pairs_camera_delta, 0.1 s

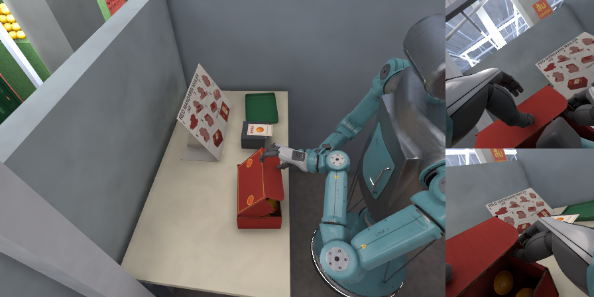R 159 49 1071, -86 49 15, -33 -77 55, 0, tips 15 39 124, 21 53 125, 3 50 124. L 173 47 938, -50 31 81, 82 47 33, 55, tips 14 -9 124, 21 -79 125, 4 -79 125. Base. Camera 952, -10 -67 -74

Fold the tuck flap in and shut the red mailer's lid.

R: position x=+1 y=-1 z=+0 rotation rx=+0.1 ry=-0.2 rz=-0.5 thumb thumb_x=+1 thumb_y=+32 thumb_z=-16 index index_x=-2 index_y=-24 index_z=-13 middle middle_x=+1 middle_y=-6 middle_z=-3 | L: position x=-6 y=+13 z=+13 rotation rx=-1.8 ry=+4.4 rz=-9.0 grip=+1 thumb thumb_x=-1 thumb_y=+1 thumb_z=+1 index index_x=+0 index_y=+0 index_z=+0 middle middle_x=+0 middle_y=+0 middle_z=+0 | base forward=+0 left=+0 turn_left=+0.0
